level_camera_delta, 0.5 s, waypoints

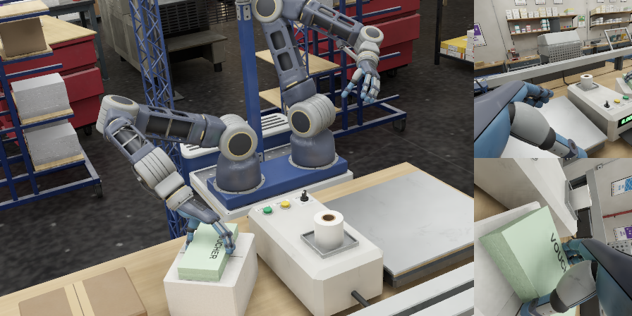R -139 741 1087, -3 94 -35, 98 -5 -21, 81, tips 13 -6 104, 17 95 100, 4 92 105, -11 92 102. L 270 571 1518, -58 69 -44, -41 23 89, 81, tips 13 10 103, 18 -89 104, 3 -90 105, -11 -90 102. Camera 1738, -4 43 90, 100 10 0

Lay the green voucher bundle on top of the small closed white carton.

R500502500500500501500t500489497i500510493m500508494r500510494 L500500500
